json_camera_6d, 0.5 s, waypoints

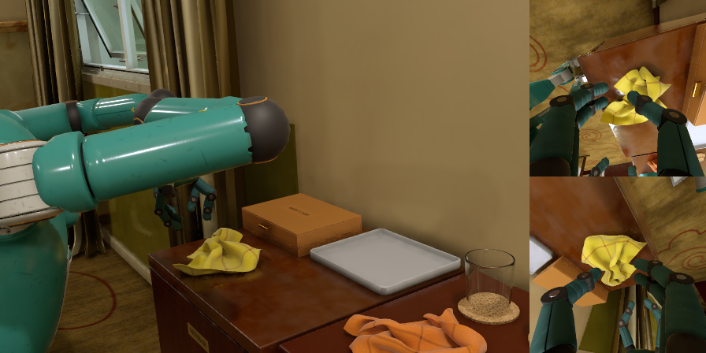R -148 81 1217, 22 81 55, -97 21 8, 44, tips 0 -31 145, 12 30 147, -12 30 147. L -192 70 1380, 16 97 16, 96 -19 19, 26, tips 0 22 145, 12 -21 147, -12 -21 147. Base. Camera 520, -7 -96 -26
{"right": {"position": [-0.148, 0.081, 1.217], "rotation": [0.050, 0.553, -0.832, -0.974, 0.210, 0.081], "gripper": 0.044, "thumb": [0.000, -0.031, 0.145], "index": [0.012, 0.030, 0.147], "middle": [-0.012, 0.030, 0.147]}, "left": {"position": [-0.192, 0.070, 1.380], "rotation": [-0.215, -0.127, 0.968, 0.964, -0.185, 0.190], "gripper": 0.026, "thumb": [0.000, 0.022, 0.145], "index": [0.012, -0.021, 0.147], "middle": [-0.012, -0.021, 0.147]}, "base": [0.000, 0.000, 0.000]}

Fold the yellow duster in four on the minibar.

{"right": {"position": [-0.170, 0.114, 1.229], "rotation": [0.497, 0.403, -0.769, -0.848, 0.412, -0.333], "gripper": 0.044, "thumb": [0.000, -0.031, 0.145], "index": [0.012, 0.030, 0.147], "middle": [-0.012, 0.030, 0.147]}, "left": {"position": [-0.162, 0.109, 1.364], "rotation": [-0.348, -0.088, 0.933, 0.927, -0.180, 0.328], "gripper": 0.025, "thumb": [0.000, 0.022, 0.146], "index": [0.012, -0.021, 0.146], "middle": [-0.012, -0.021, 0.146]}, "base": [0.000, 0.000, 0.000]}
